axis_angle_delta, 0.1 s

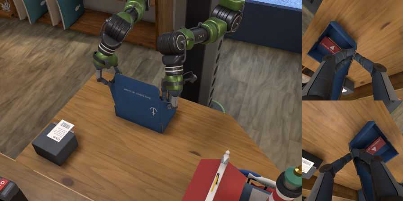R 556 -114 168, 2 12 -99, -73 68 6, 0, tips 0 -8 144, 12 5 145, -12 9 147. L 555 132 167, 2 -12 -99, 73 68 -7, 0, tips 0 9 144, 12 -3 145, -12 -9 147. Base. Camera 1255 443 1014, -59 -33 -73, -46 89 -2

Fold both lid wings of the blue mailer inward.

right position: -0.9 0.6 -0.2; rotation: 0.32 -0.05 -0.95 14.8; thumb: 0.0 1.3 -0.6; index: 0.0 -0.9 -0.4; middle: 0.0 -1.3 -0.6
left position: -1.0 -0.6 -0.1; rotation: -0.31 -0.05 0.95 14.7; thumb: 0.0 -1.4 -0.6; index: 0.0 0.9 -0.4; middle: 0.0 1.2 -0.6
base: 0.0 0.0 0.0
